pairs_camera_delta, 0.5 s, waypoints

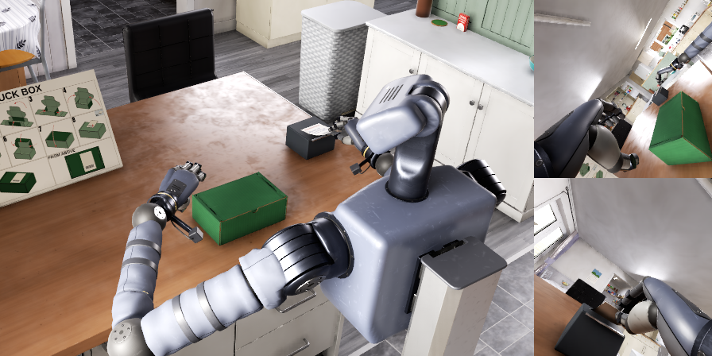R 206 -145 2116, -57 -7 82, -22 -95 -24, 0, tips 15 40 124, 21 51 125, 4 52 125, -13 47 120, -28 49 109. L -183 34 1666, 2 15 99, -47 87 -12, 66, tips 15 -6 124, 21 -87 126, 4 -87 125, -12 -87 121, -28 -90 109. Base. Camera 2129, 6 -82 -57

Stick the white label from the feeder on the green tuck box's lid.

R: position x=+4 y=-29 z=-46 rotation rx=-0.2 ry=+0.1 rz=+0.1 grip=+1 thumb thumb_x=+1 thumb_y=+10 thumb_z=-4 index index_x=-1 index_y=-8 index_z=-3 middle middle_x=+1 middle_y=-5 middle_z=-2 ring ring_x=+0 ring_y=+0 ring_z=+0 little little_x=+0 little_y=+0 little_z=+0 | L: position x=+1 y=-1 z=+3 rotation rx=-1.8 ry=-0.3 rz=+0.3 grip=+1 thumb thumb_x=+0 thumb_y=+0 thumb_z=+0 index index_x=+0 index_y=+0 index_z=+0 middle middle_x=+0 middle_y=+0 middle_z=+0 ring ring_x=+0 ring_y=+0 ring_z=+0 little little_x=+0 little_y=+0 little_z=+0 | base forward=+0 left=+0 turn_left=+0.0
